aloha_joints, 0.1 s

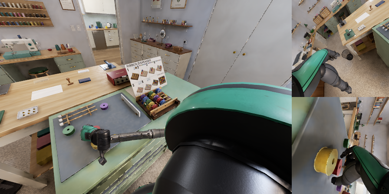R joints 20 32 -51 110 -15 -57 -3, 521 -112 32, 59 -48 -65, 62 78 -1, 47, tips 15 4 124, 15 89 125, 6 44 74, -10 40 66, -22 39 59. L joints -14 86 62 107 90 -98 14, 396 451 455, 0 0 -100, -100 0 0, 96, tips 15 12 123, 21 -106 124, 4 -106 125, -13 -107 122, -28 -104 102. Torso joints 343. Base. Head -48 37. Camera 102 -64 563, 50 -59 -63, -74 -67 4
[-0.244, 1.503, 1.079, 1.869, 1.569, -1.704, 0.240, 1.00, 0.015, 0.012, 0.123, 0.021, -0.106, 0.124, 0.004, -0.106, 0.125, -0.013, -0.107, 0.122, -0.028, -0.104, 0.102, 0.343, 0.567, -0.885, 1.912, -0.262, -0.988, -0.047, 0.49, 0.015, 0.004, 0.124, 0.015, 0.089, 0.125, 0.006, 0.044, 0.074, -0.010, 0.040, 0.066, -0.022, 0.039, 0.059, 0.343, 0.000, 0.000, 0.000, -0.837, 0.647]

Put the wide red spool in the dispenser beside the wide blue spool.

[-0.244, 1.503, 1.079, 1.869, 1.569, -1.705, 0.239, 1.00, 0.015, 0.012, 0.123, 0.021, -0.106, 0.124, 0.004, -0.106, 0.125, -0.013, -0.107, 0.122, -0.028, -0.104, 0.102, 0.337, 0.566, -0.886, 1.904, -0.271, -0.979, -0.041, 0.48, 0.015, 0.004, 0.124, 0.015, 0.089, 0.125, 0.006, 0.044, 0.074, -0.010, 0.040, 0.065, -0.021, 0.039, 0.059, 0.343, 0.000, 0.000, 0.000, -0.837, 0.647]
